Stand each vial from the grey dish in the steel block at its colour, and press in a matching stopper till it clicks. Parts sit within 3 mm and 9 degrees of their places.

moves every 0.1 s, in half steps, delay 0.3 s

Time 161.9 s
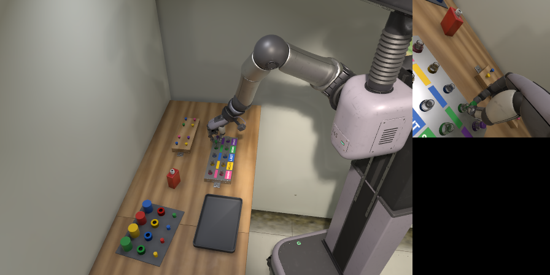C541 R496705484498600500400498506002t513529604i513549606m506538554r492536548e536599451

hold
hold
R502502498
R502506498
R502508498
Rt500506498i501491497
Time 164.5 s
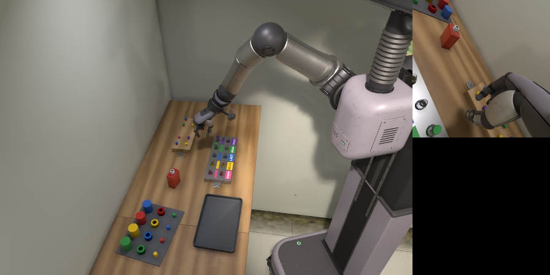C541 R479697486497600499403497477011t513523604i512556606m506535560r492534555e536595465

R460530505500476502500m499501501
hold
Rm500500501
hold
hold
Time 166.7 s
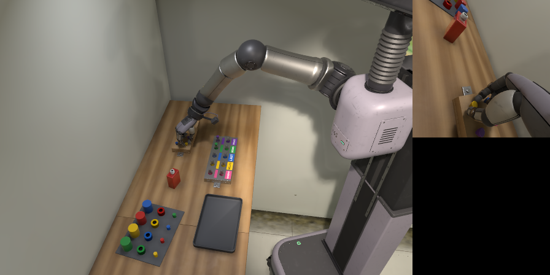C541 R466710488496600498411496455003t513528604i514551605m505536562r492534555e527611474

Rt500506498i501494498m500500498r500500498
Rm500500497
Rt500509498i501492498r500500497
Rt501508498m500500497
Rm500500497r500500498
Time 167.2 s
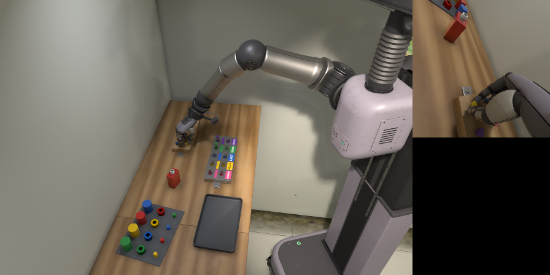C541 R466710488496600498411496455001t513529604i513549605m505536561r492534554e527611474

Rt501506498i501493498r500500498
Rt501505499i501495499m500500498r500500498
Rr500501498
R502488498i501495498r500501499
R502476498r500501500
R502462498
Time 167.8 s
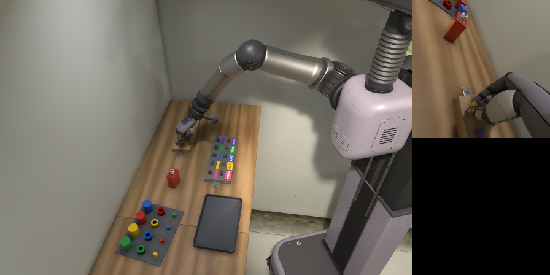C541 R466710488496600498411496455001t513529605i513549606m505537557r492534551e527611474

R505452495
R516446485
R529442470
R552450450
R571460431
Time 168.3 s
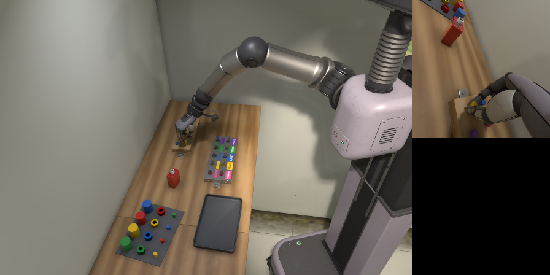C541 R466704487496600498411496455001t513529605i514549605m505537556r492535550e529606472

R585476418
R588488413
R585500418
R576510426t501507498
R564520438i501494498
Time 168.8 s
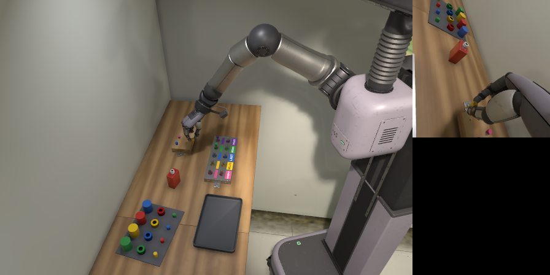C541 R478696476496600498411496455001t513529605i514549605m505537556r492535550e537593463

R548524453t501508497i501493498r500500499
R531518470t501507498i501494498m500501499
R516510485t500505499i500496499
Ri500495499m500501500
Rm500500501r500500501
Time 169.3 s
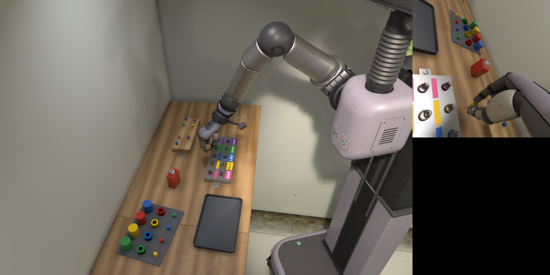C541 R491699463496600498411496455001t513530605i514549605m505537556r492535550e540592454

hold
hold
R502506498
R501516496
R503522495
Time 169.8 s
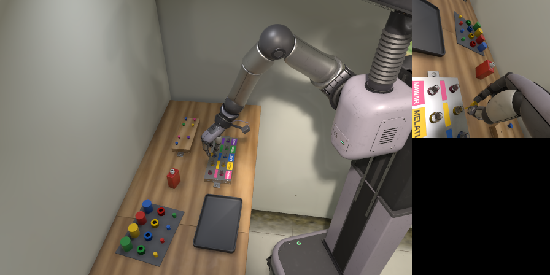C541 R492700462496600498411496455002t513529605i513550606m505537557r492535550e540592453

R501526496
R502526498
R502524498
R502520500
R502514500
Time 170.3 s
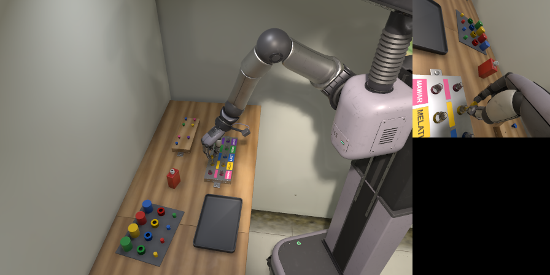C541 R492704461496600498411496455002t513529605i513550606m505537557r492535550e538595453

hold
hold
R502500498
hold
hold
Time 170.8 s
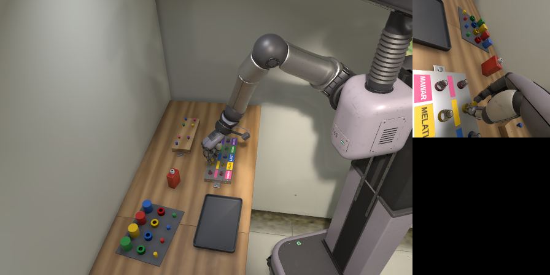C541 R492707461496600498411496455002t513529605i513550606m505537557r492535550e536598452

hold
R502500498
R502502500
R502506500
R500506500
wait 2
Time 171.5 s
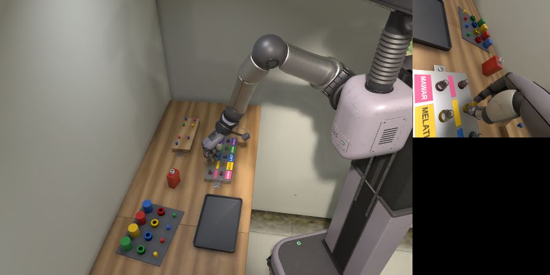C541 R492707461496600498411496455002t512529605i513550606m505537557r492535550e536598452

R502502498
Rt501506498i501494498
hold
Rt501507498i501493498m500500499r500500499
Rt501504499i501497499
R502500498t500500501i500501500m500500501r500500501
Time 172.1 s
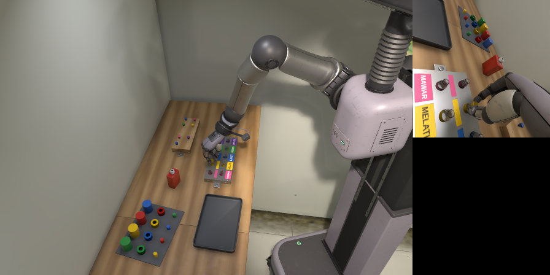C541 R492708461496600498411496455001t512529605i513549606m505537556r492535550e536599452

R502498498t500498500i500502500m500500501r500500501
Rt500497500i499503500
Rt500496500i499504500
R502496500t500494500i499506500m500500501r500500501
R502488500m500500502r500499503
R502474500i500503500r500499504
R493460505m500500502
R478450516m500500502e518466519
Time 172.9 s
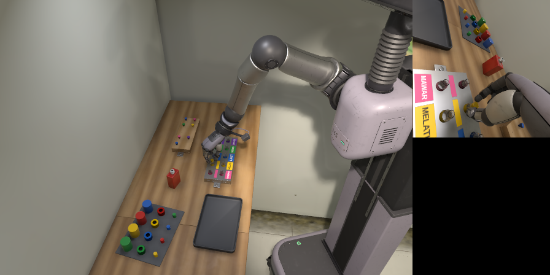C541 R492708461496600498411496455009t512524605i513555606m505537557r492535551e536598452

R455450534r500500501e509474537
R432458551t500500499m500500502e495488552
R414468566e483506564
R403480574i500499500e473524564
R400488579e466540559
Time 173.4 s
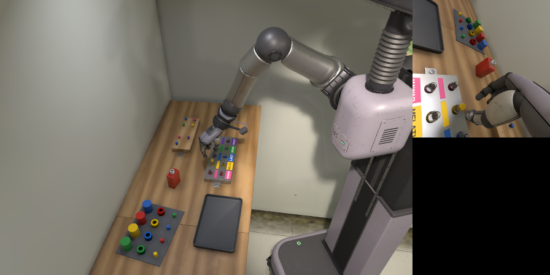C541 R488700464496600498411496454012t512522605i513557606m506537560r492534555e538593457

R398496579m500499501
R404504576
R411512569
R425520558
R443528543
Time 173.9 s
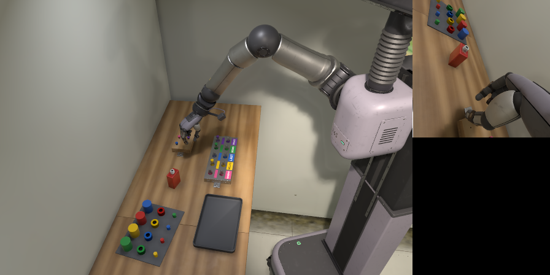C541 R468697479497600498411496454012t512522604i513556606m506537562r492534555e532601469

R462526527
R482518513
hold
hold
hold
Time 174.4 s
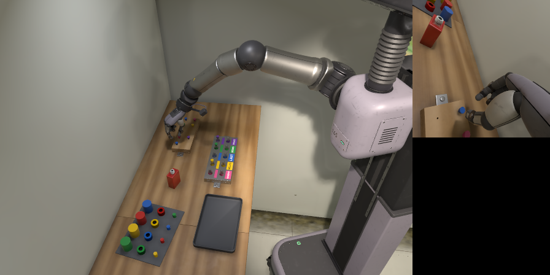C541 R455702490497600498411496454011t512522604i513556606m506536562r492534555e526614474

R508514497i500498499
R513530494t501504500i501494499m500500499
R515540493t500502500i500499500m499500500
R511538494t500503499i500497499
R506526497t500500501i499502500m500500501
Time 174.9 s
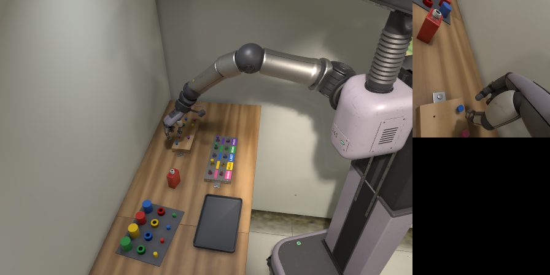C541 R455703490497600498411496455011t512522604i513555605m506536562r492534555e526615475

Rt500499500
hold
hold
hold
Rt500504500i500497500
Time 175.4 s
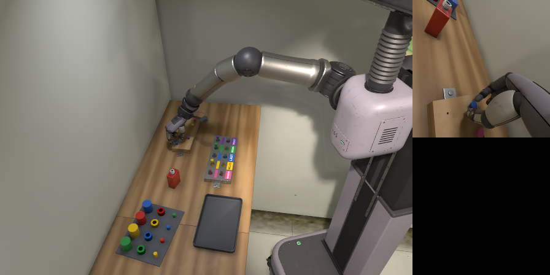C541 R456710490496600498411496455008t512524604i513554605m505536563r492534555e525618476

hold
Ri500496500
Rt500504500i500496500
Ri500496500
Rt500503500i500496500
Rt500502499i500497499m500500499
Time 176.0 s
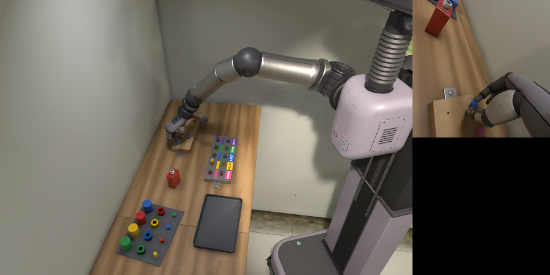C541 R456710490496600498411496455003t513527604i513551605m505536563r492534555e525618476

Rt501506498i501494498m500500497r500500498
hold
Rt501508498i501493498m500500497r500500497
Rm500500497
Rr500500498
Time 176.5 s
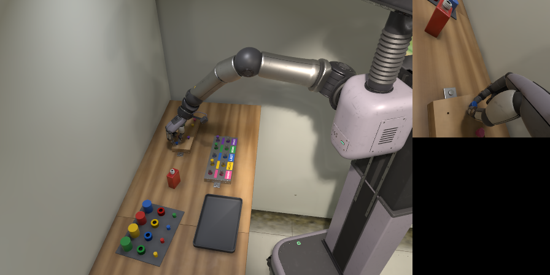C541 R456710490496600498411496455001t513528604i513549605m505536561r492534554e525618476

Rm500500497r500500498
hold
Rm500500497r500500498
R502492498
R502482498
R502468498m500501499r500501499
R502458500
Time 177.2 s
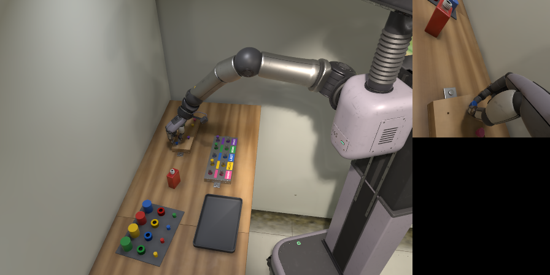C541 R456710490496600498411496455001t513529604i513549605m506537555r492534550e525618476

R513448494
R532442486
R560444473
R590454460
R611468452
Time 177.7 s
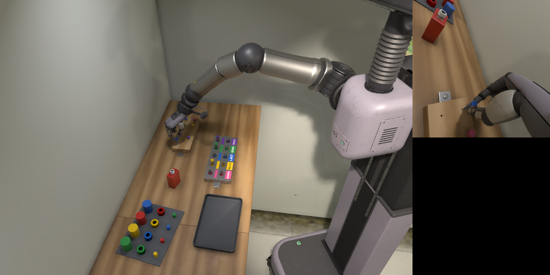C541 R457703489496600498411496455002t513529604i513549605m506538554r492535549e526614474

R624482445
R625494447
R619506448
R602516455
R583524463
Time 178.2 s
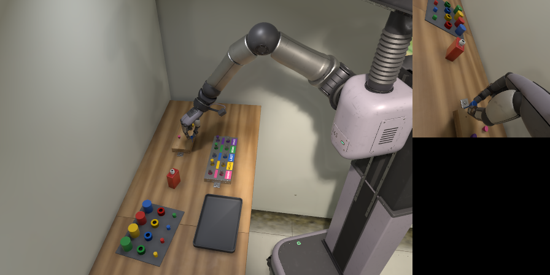C541 R478696480496600498411495455002t513529604i513549605m506538554r492535549e536594468

R558522473
R534516486
hold
hold
hold
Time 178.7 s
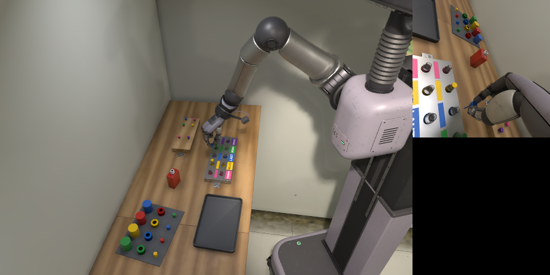C541 R494699473496600498411496455002t513529604i513549605m506538554r492535549e539591463

hold
R500506498
R500516500498500502500
R500522500
R500526500
R502524498498500500500
